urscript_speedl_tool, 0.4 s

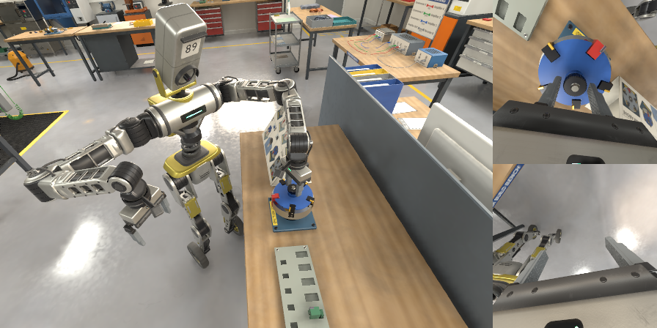R -322 586 391, 0 100 0, -39 0 -92, 110. L 129 648 568, 0 100 0, -46 0 89, 51. Base. Camera 1688, -5 67 74, 100 7 0

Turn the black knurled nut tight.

speedl(in_tool([0.000, 0.000, 0.000, 0.00, 0.00, 0.00]), a=5) # right
rq_move(1) # right
speedl(in_tool([0.000, 0.000, -0.001, 0.00, 0.00, -1.26]), a=5) # left
rq_move(230) # left
set_base([0.000, 0.000, 0.000])
